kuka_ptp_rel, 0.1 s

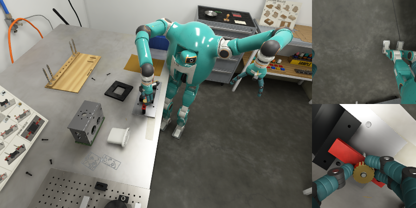R joints 113 27 -106 53 -57 77 159, 576 -48 997, 0 1 -100, 46 89 0, 20, tips 0 -22 145, 12 9 145, -12 21 146. L joints 2 129 17 94 -51 94 -75, 351 436 1193, 1 0 -100, 0 -100 0, 126, tips 0 75 145, 12 -74 147, -12 -74 147. Torso joints 483. Base. Camera 1214 321 1804, -60 -28 -75, -50 86 8

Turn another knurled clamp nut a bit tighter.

R: PTP_REL {A1 0.02, A2 0.04, A3 0.00, A4 0.09, A5 -0.01, A6 -0.03, A7 0.05}
R: GRIP(31.6)
R: SET_thumb({thumb_x 0.0, thumb_y -6.4, thumb_z 0.1})
R: SET_index({index_x 0.0, index_y 10.2, index_z 0.5})
R: SET_middle({middle_x 0.0, middle_y 5.2, middle_z 0.0})
L: PTP_REL {A1 0.07, A2 -0.04, A3 -0.02, A4 0.03, A5 -0.03, A6 0.02, A7 0.03}
